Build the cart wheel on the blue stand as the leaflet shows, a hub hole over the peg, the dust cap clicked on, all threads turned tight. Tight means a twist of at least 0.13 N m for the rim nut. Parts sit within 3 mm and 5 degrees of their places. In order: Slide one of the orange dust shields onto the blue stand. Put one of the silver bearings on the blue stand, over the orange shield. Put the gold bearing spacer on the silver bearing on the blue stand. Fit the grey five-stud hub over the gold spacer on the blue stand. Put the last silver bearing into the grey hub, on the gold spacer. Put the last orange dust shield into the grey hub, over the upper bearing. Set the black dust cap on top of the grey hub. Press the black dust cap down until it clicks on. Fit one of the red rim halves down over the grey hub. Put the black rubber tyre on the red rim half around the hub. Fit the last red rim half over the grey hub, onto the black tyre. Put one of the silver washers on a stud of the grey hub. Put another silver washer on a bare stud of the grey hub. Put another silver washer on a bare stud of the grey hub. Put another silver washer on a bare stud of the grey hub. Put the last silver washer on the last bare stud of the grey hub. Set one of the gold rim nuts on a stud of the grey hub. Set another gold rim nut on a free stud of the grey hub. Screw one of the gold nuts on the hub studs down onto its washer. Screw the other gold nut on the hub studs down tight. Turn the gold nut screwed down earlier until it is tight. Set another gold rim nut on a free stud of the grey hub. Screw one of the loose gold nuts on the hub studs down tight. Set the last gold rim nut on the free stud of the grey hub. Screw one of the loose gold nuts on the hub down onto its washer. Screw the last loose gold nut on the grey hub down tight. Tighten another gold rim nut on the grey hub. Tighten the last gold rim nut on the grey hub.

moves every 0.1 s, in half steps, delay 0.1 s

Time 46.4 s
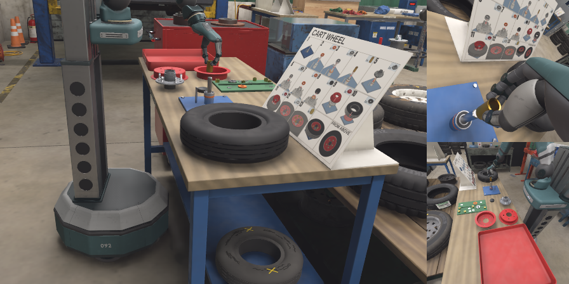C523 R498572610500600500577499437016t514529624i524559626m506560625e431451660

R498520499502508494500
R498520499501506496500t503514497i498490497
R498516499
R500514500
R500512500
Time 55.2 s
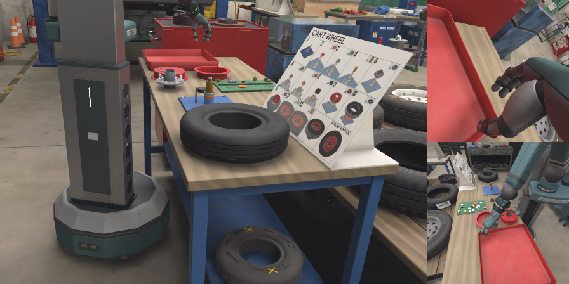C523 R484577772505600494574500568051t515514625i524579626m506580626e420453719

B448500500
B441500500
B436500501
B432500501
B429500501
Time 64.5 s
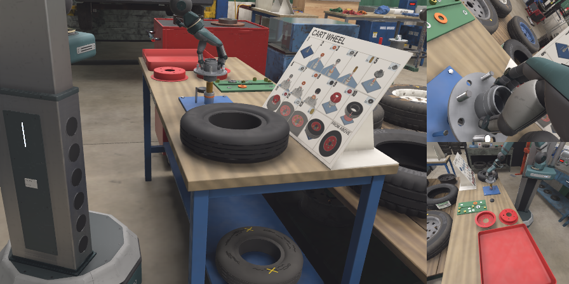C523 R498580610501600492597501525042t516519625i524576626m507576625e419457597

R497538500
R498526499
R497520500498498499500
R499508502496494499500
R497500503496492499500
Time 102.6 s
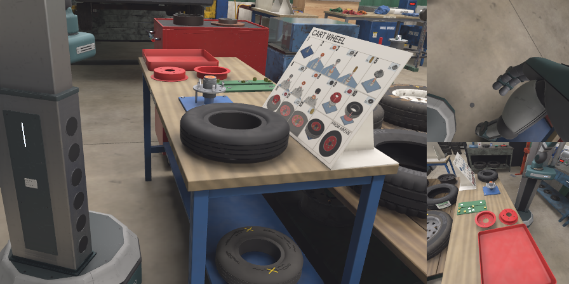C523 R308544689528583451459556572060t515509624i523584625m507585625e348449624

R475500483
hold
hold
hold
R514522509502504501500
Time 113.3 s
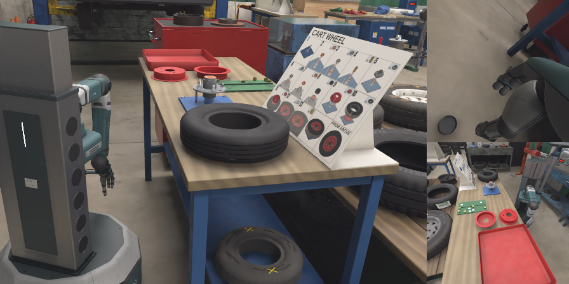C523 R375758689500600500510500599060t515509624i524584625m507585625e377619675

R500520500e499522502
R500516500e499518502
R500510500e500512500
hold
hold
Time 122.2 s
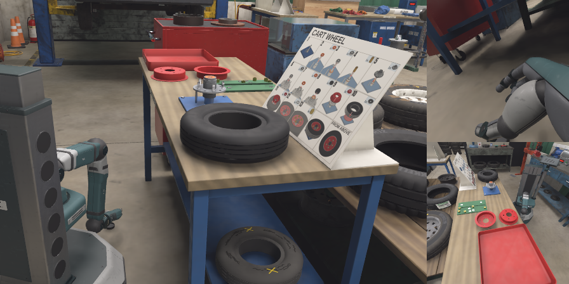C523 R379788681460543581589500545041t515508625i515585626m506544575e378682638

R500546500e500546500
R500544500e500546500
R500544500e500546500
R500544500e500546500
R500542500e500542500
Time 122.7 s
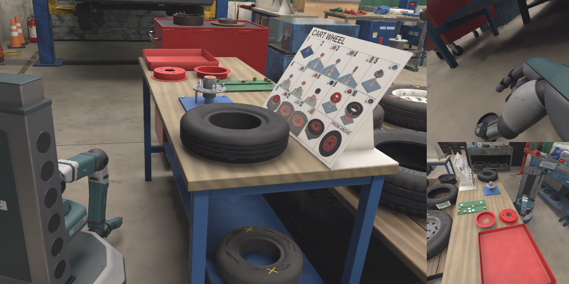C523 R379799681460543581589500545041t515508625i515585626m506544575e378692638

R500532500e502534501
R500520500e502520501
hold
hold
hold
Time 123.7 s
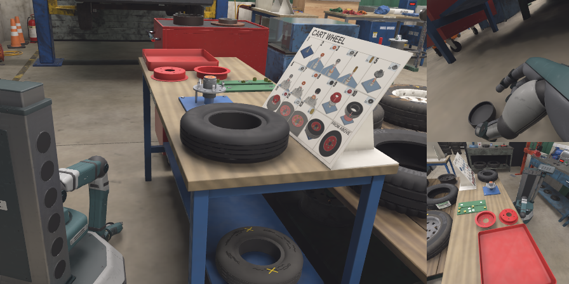C523 R378808683458543580589500546041t515508625i515585626m506544575e377701638

R487524525500496500500
R489516522500496500500
R490510518
R494506511
hold
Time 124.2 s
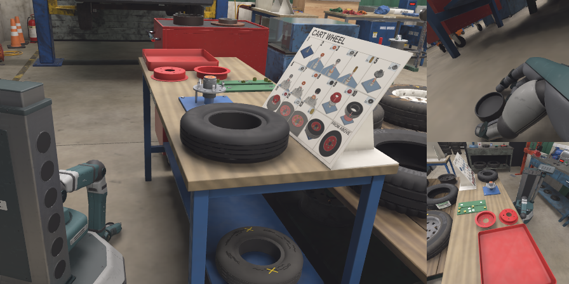C523 R375812689456542579588500548041t515508625i515585626m506544575e375705638

R500500500
hold
Rt500504500i500496500
hold
Rt500504500
Rt500504500i500496500
Ri500495500
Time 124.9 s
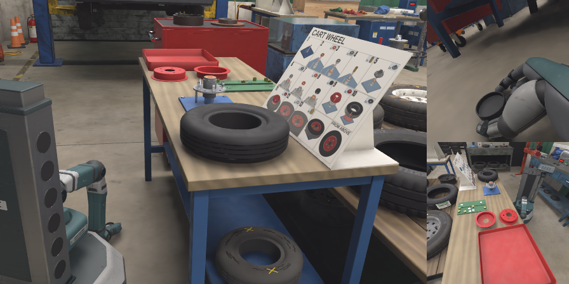C523 R375812689456542579588500548035t515513625i515581626m506544575e375704638

Rt500503500
Rt500504500i499495500
Ri499494500
Rt500501500i500497500m500500499
Rt501505499i501494499m500500497
Rt501508499i502492498
Ri501493499m500500497
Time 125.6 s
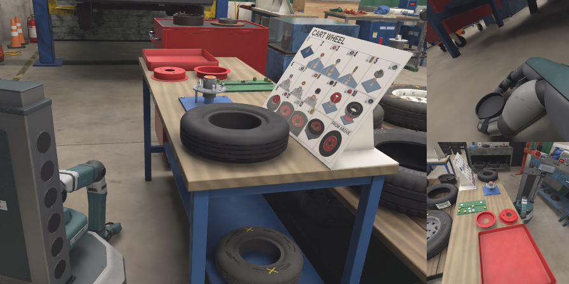C523 R375812689456542579588500548030t515515624i515576626m506544573e375704638

Rt500510499i500491499m500500497
Rm500500497
Rm500500497
R500498500498500499500
R500486503498498496500i501491499m500500497
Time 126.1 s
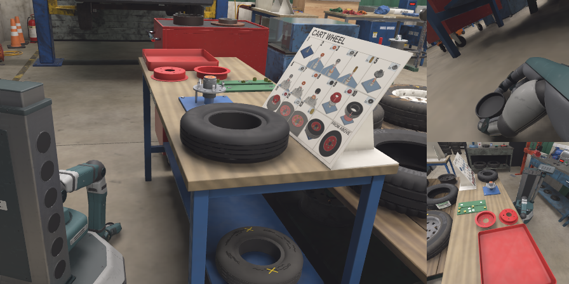C523 R375812689456543579587500548029t515516624i515575626m506544568e375704638

R499472504499496492500
R501466508497494482500m500500497
R501468511493490471500
R500472513492486465500m500500497
R498478512491486464500
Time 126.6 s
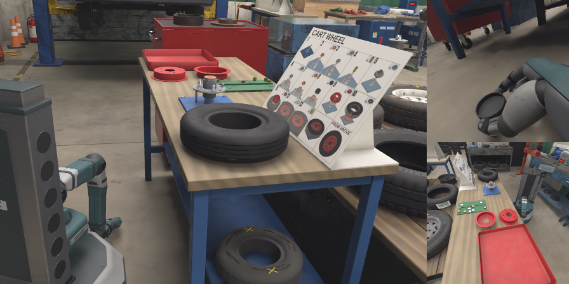C523 R375805691460554574583486555029t515516624i515575626m506544565e375695640

R498484509491484464500
R498486506492484462500t500509499m500501499
R496490502492484462500
R496492502493484464500
R496494502492484465500
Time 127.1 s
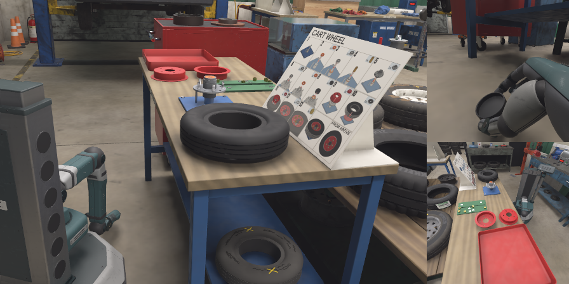C523 R375802691470570565568468566030t514516624i515575626m506545563e375689640

R496494502492484465500
R495492503492484465500
R495494503493482464500
R495494503493482464500
R494496501492482465500
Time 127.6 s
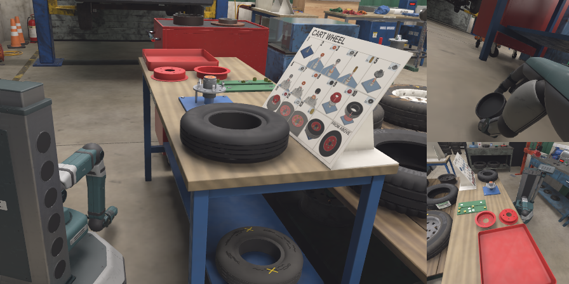C523 R375801692485581557545454577030t514516624i515575626m506545562e373685640

R494496501492482465500
R494498501492482465500
R496498502493482464500
R496498502493482464500
R496498502493482464500
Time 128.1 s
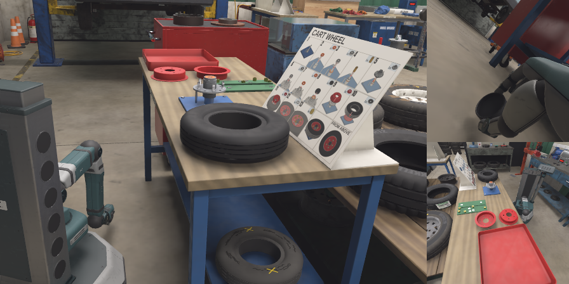C523 R375801692506587550514450585030t514516624i515575626m506545562e371681641

R494500501492482465500
R494500501494482467500
R494500501495482465500
R494500501495480465500
R494502501493480464500
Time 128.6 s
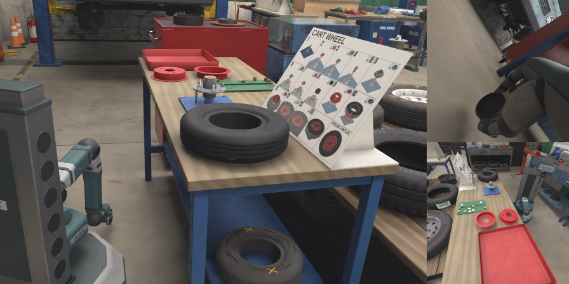C523 R374801692525584548484455588030t514516624i515575626m506545562e369680641

R496502499495482465500
R496504499495482465500
R496504499495480465500
R496504499495480465500
R496504499495480465500
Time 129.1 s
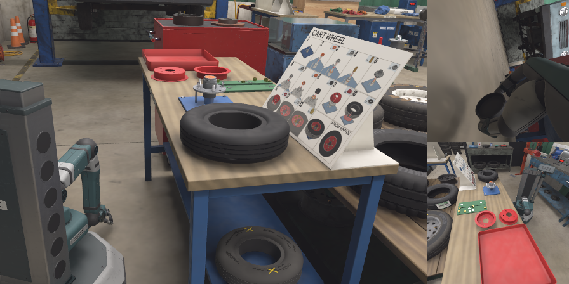C523 R374801692541577549459467585030t514516624i515575626m506545562e367680641

R496506499495480465500
R497506500495480465500
R498506499497482466500
R497506497497482466500
R497508497496480463500
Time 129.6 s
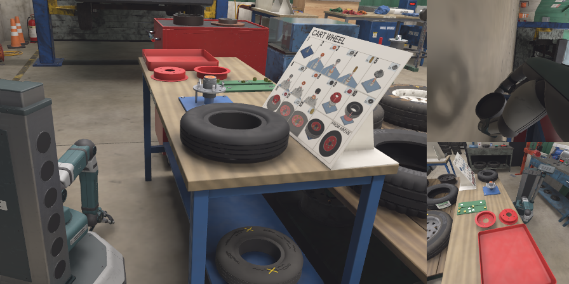C523 R374802692556562555436489576030t514516624i515575626m506545562e365681641

R497510497496480463500
R500510497498480465500
R500510497497482466500
R498510499497482466500
R498512499497482466500
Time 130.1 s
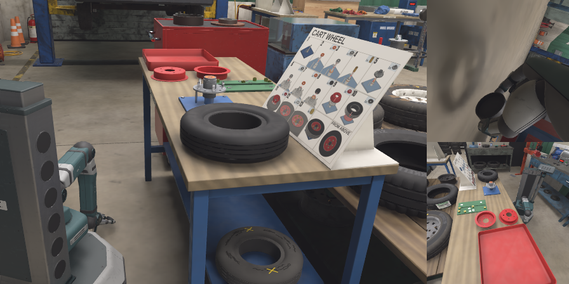C523 R373804691562545564425514564030t514516624i515575626m506545562e363685641

R500514497497482466500
R500510497497486475500
R498508499498490483500
hold
R500502500500498497500
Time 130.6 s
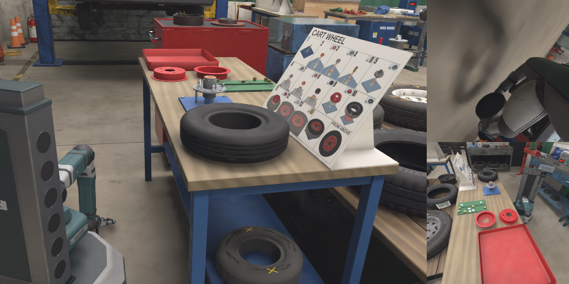C523 R373806691563534570422530555030t514516624i515575626m506545562e363688642

hold
hold
R500504500
R500510500
R500512500
R500512500
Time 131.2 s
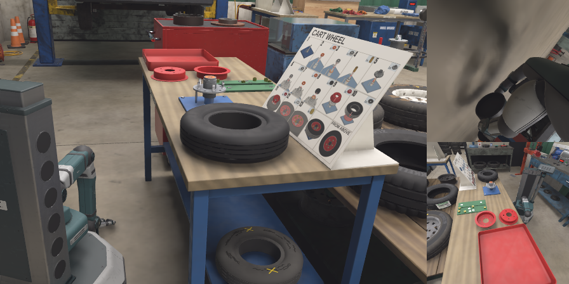C523 R373808691563534570422531555030t514516624i515575626m506545562e363689642

hold
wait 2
R500500500
Rt500507499i501493499
Rt500502500i501498500
Rt500499500i500501500
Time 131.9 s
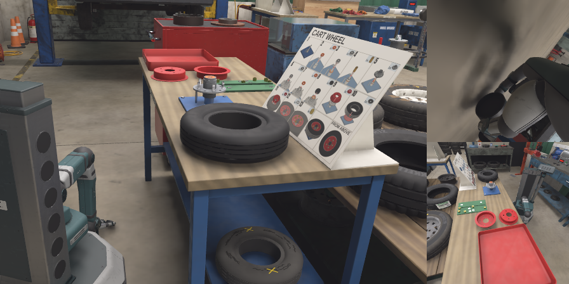C523 R373809691563534570422531555030t514515624i515576626m506545562e363690641

Rt500497500i500503500
Rt500495500i499505500
Rt501491500i500511500m500499505
Rt501495500i500508500m500499506
Ri501504500m500500506
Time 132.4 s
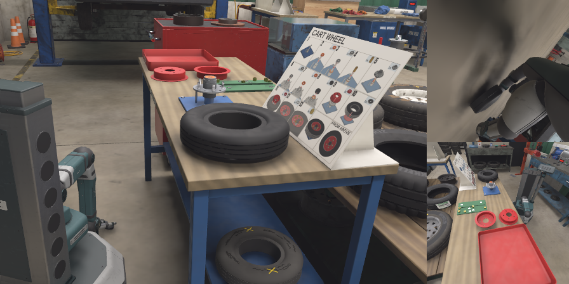C523 R373809691563534570422531555041t515509624i515584626m506544565e363690641

Rt500501500m500500506
Rm500500506
hold
hold
hold
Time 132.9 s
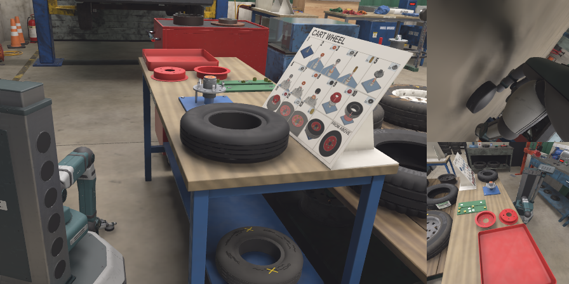C523 R373809691563534570422531555042t515508624i515586626m506544574e363690641

hold
R500482500498504506500
R500464500496508515500
R502464501494514523500
R501478498492518529500
R501486498491520534500
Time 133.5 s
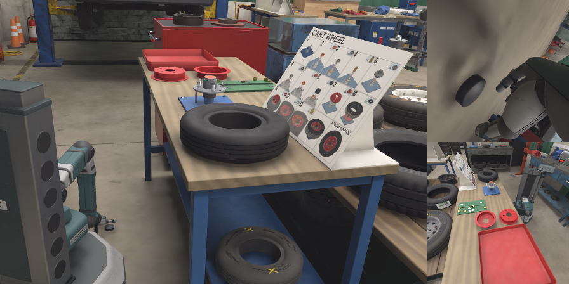C523 R373804691563546563423521561042t515508624i515586626m506544574e363681641

R501488498491522534500
R503488500492522532500
R504490498492522532500
R501490498490522531500
R501490498492522529500
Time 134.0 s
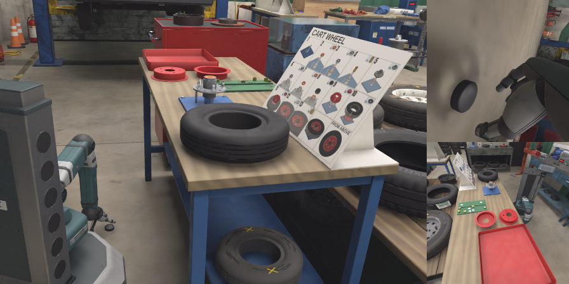C523 R374802690557568547433506574042t515508624i515586626m506544574e364673640

R501492498494516521500
R503496500496512515500
R500498500
hold
hold
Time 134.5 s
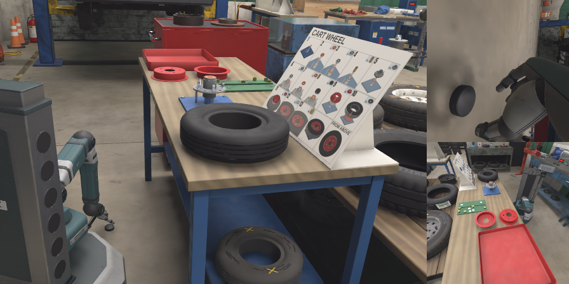C523 R374801690553575539440501580042t515508624i515586626m506544574e365670640

hold
Rt500499500i500501500m500500501
Rt500495501i502506501m499500512
Rt500488500i505511500m499510532
Rt500483499i506517498m499538547
Rt500484498i506511498m501560538
Ri504508499m501546520
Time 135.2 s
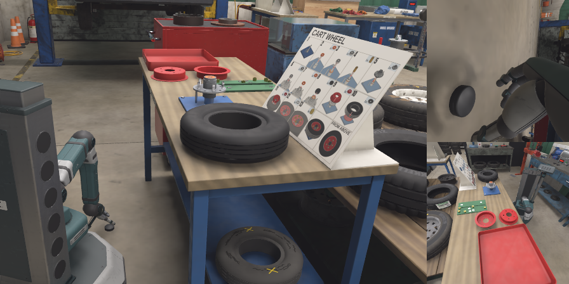C523 R374801690553575539440501580082t515492624i521602625m505575622e365670640

Ri502504499m501527502
Rm501512500
hold
R500500500499504504500t500512501i500485501m500487500
R502498501497508510500t500516501i500484501m500489499
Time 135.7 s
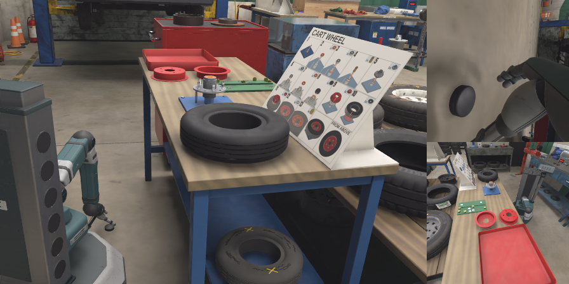C523 R374801689552576539440500580096t515490623i523602625m506603626e365670640

R502498501495514516500t500515501i500486501m500489500
R503498500494520523500t500512500m500494500
R503498500493524528500t500506500i501495500
R504498501493526528500t500505500m500495500
R504498501491526526500i500496500m500495500
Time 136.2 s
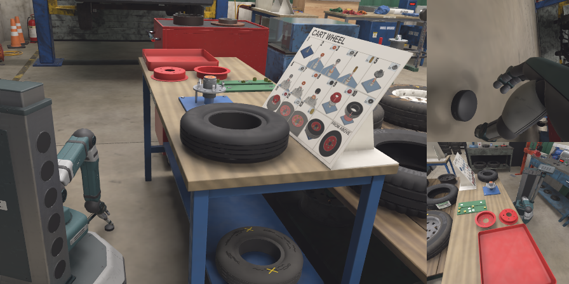C523 R374801689542587526456494590065t515508624i524586625m506588625e367667639

R503498500491526526500t500506500i500499500m500497500
R503498500493526525500t500501500i500499500m500497500
R503500500493526525500m500499500
R503500500493528525500
R503500500493528525500
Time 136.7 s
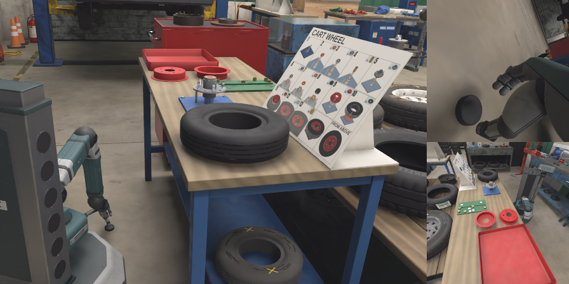C523 R374801689527595513477493597059t515510624i524584625m506585625e368665638

R504498501494528523500
R504498501494528523500
R504500501494528523500
R504500498494528521500
R504500498493524518500
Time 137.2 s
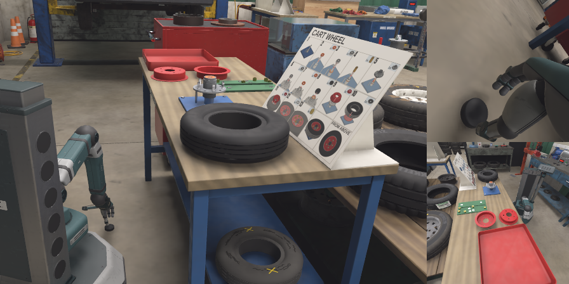C523 R374801688506600502506497600060t515510624i524584625m506585625e370663638

R501500498496516512500
R501502498499510507500
hold
R500500500499502502500
hold
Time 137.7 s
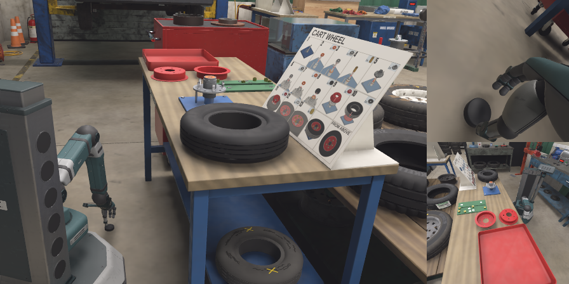C523 R374801688500600500515500599060t515510624i524584625m506585625e371663637

hold
hold
R500526500
R498550499
R500556497
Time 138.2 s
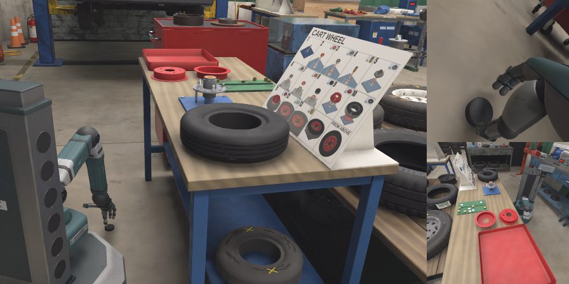C523 R374805688500600500515500599060t515510624i524584625m506585625e371665638

R500540500
R500522500
R500508500
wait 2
Rt500505500i500495500m500495500
hold
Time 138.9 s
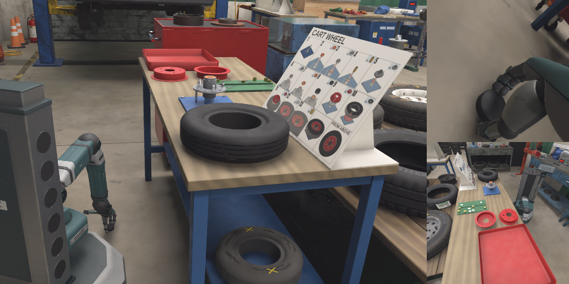C523 R374812688500600500515500599060t515510624i524584625m506584625e371673640

Ri500495500m500495500
Rt500504500i500495500m500495500
Rt500504500i500495500m500495500
Rt500504500i500495500m500495500
Rt500499500i500499500m500495500
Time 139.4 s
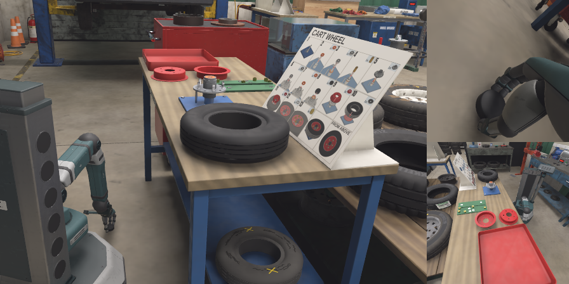C523 R374812688500600500515500599047t515516624i524577625m506577625e371673640

Rt500502500i500499500m500499500
Rt501508499i499497499m500498499
Rt501513498i499495499m500496498
Rt501513498i499495499
Ri499493499m500494498
Rm500494499
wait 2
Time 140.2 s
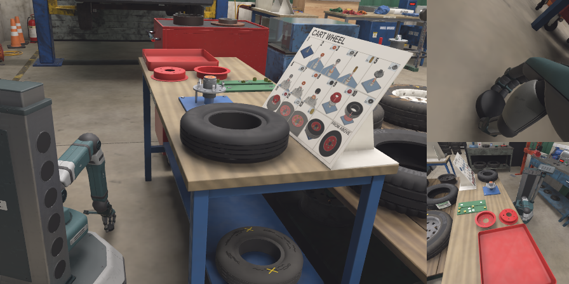C523 R374812688500600500515500599044t515517624i524576625m506576625e371673640

R500482500
R500460500
R502430501
R500412500
R500400500
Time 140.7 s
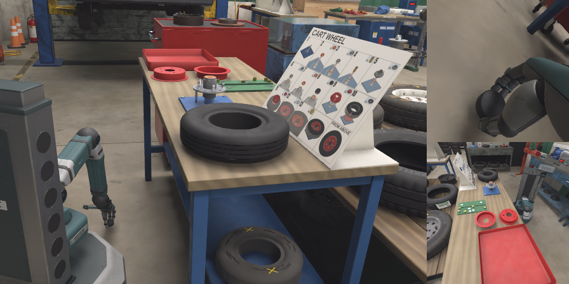C523 R374802688500600500515500599044t515517624i524576625m506576625e371666638

R500400500
R502398501
R500398500
R500400500
R500408500
